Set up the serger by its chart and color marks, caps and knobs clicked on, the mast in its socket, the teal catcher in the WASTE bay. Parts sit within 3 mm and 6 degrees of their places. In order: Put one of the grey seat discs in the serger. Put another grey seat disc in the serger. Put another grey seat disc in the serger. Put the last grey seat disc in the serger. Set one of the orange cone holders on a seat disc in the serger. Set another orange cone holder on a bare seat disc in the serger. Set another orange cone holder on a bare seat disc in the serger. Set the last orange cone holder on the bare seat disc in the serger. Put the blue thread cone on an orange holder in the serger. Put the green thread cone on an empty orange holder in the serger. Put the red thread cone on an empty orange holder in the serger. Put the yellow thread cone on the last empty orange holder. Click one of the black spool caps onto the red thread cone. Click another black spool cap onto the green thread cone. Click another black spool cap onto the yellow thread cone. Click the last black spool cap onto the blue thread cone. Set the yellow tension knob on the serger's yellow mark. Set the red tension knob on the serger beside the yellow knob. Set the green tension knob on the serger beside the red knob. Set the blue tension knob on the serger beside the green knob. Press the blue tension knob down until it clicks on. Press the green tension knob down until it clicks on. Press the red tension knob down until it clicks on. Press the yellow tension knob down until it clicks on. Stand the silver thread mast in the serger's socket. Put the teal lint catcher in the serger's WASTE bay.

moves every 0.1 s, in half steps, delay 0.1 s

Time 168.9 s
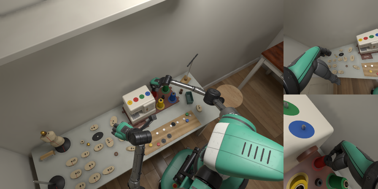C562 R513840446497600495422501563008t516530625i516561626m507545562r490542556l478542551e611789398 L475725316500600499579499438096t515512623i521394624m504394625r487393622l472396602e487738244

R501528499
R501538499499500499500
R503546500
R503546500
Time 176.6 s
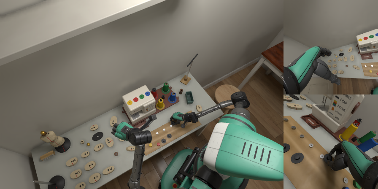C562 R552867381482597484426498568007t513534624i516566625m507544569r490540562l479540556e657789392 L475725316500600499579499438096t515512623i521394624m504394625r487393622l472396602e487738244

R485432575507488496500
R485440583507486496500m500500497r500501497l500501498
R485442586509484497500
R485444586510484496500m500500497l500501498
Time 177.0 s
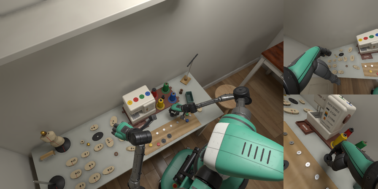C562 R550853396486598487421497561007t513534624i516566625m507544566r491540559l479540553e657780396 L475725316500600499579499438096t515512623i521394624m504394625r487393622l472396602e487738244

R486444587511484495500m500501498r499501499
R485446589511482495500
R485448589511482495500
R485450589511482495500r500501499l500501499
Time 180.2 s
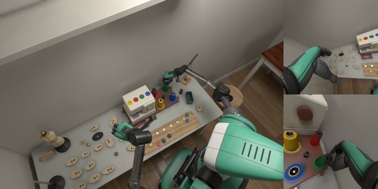C562 R541841461498600493404500529007t514534624i516566625m507545563r490542556l478542551e625784402 L475724316500600499579499438096t515512623i521394624m504394625r487393622l472396602e487738244

R501540499
R501536499
R501528499
R501516499
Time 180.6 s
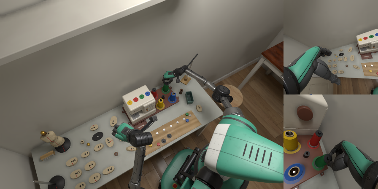C562 R541841461497600493404499529008t513533623i516566625m507545563r490542556l478542551e624784402 L475724315500600500579500438096t515512623i521394624m504394625r487393622l472396602e487738244

R501506499
R501498499
R501496499
hold
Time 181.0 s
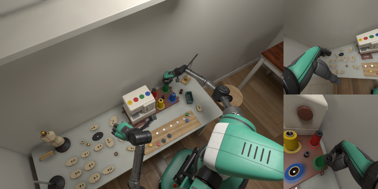C562 R541841461498600492404501528007t513533623i516566625m507545563r490542556l478542551e625784402 L475725316500600499579499438096t515512623i521394624m504394625r487393622l472396602e487738244

hold
Rt505530486r500501500
Rt504521492i503478492m500499502r500500502l500499501
Rt503504498i501493498m500499506r500498506l501498505
Rt502491501i500503501m500499510r500498505l500499506
Rt502489501i499505501m500499509r500498507l501498507
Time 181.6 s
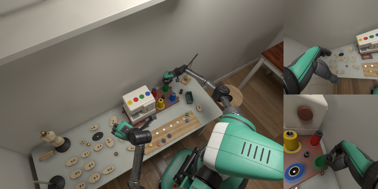C562 R541841461498600492404501528007t513533623i516566625m507544565r490542558l478541552e625784402 L475725316500600499579499438096t515512623i521394624m504394625r487393622l472396602e487738244

Rt501488501i499506500m500499504
Rt500495500i499503500m500500502r500500504
hold
R500496500t500501500i500499500
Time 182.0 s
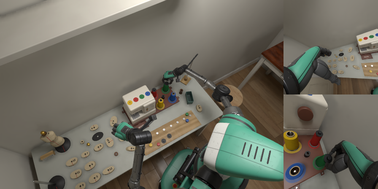C562 R541841461498600492404501528020t515522624i515571625m507543573r490540565l479539559e625784402 L475724316500600499579499438096t515512623i521394624m504394625r487393622l472396602e487738244

R500478500
R500458492
R500450465
R500454434500498500500e562478502
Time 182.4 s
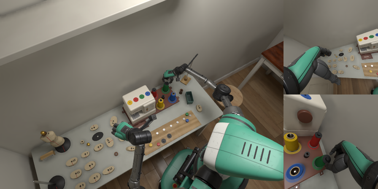C562 R541836461498600492404501528020t515523624i515571625m507543574r490540566l479539559e627783403 L475725316500600499579499438096t515512623i521394624m504394625r487393622l472396602e487738244

R501468408503496500500
R500484392
R499500385500496500500
R499508385500496500500
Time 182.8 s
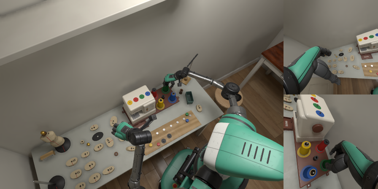C562 R541829446499600494404500527019t515523624i515571625m507543574r490540566l479539559e641778402 L475724316500600499579499438096t515512623i521394624m504394625r487393622l472396602e487738244

R499514385501496499500
R498518387501496499500
R498520387501496501500
R499520388501496501500
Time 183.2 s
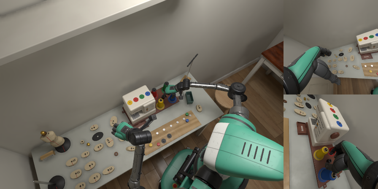C562 R541832418499600496403500524019t515523624i515571625m507543574r490540566l479539559e649776401 L475725316500600499579499438096t515512623i521394624m504394625r487393622l472396602e487738244

R499522388501496499500
R497524390501496499500
R497526390503496500500
R499526391503496500500e482530495
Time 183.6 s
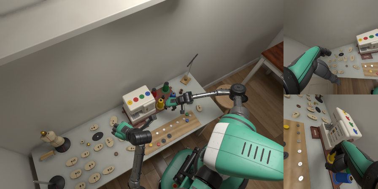C562 R541837394499600498402500522019t515523624i515571625m507543574r490540566l479539559e650779400 L475724316500600499579499438096t515512623i521394624m504394625r487393622l472396602e487738244

R499530391501496499500e475538494
R499532394e471548489
R500538398501498499500e468556484
R498540408503498500500
